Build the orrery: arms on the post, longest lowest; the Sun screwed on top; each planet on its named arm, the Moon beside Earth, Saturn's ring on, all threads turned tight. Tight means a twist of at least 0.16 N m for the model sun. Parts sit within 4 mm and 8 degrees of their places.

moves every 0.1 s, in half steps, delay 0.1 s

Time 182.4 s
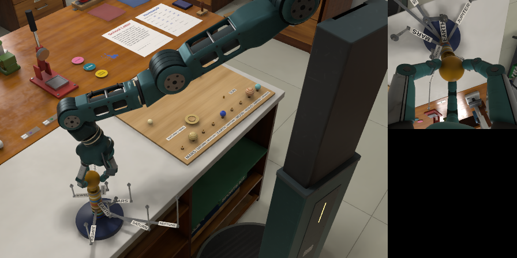C543 R427739452476597502403476503044t500469652i525515652m474515652e484661470

R497502500498604501500i485488493m515488493
R497502500498604501500i485488493m515488493
R497502500498604501500i485488493m515488493
R496502501500604503500i485487493m515488493
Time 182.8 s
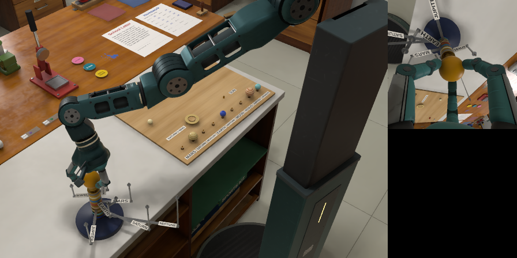C543 R427739451484597518432476569044t500469652i525515652m474515652e486665471

R496502501501606502500i485487493m515488493
R497502503501606502500i485487493m515488493
R497502503500604503500i485487493m514488493
R497502503500604503500i485487493m514488493
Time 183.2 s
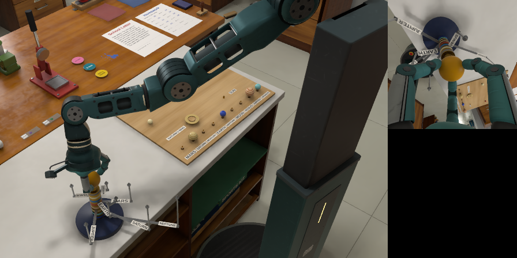C543 R426739451501597525500475597044t500468652i525515652m475515652e488669472

R498502504501604502500i485487492m514488493
R498502504501598502500i486487492m514488493
R498502504501580502500i486487493m514488493
R500502503501558502500i486487493m514487493
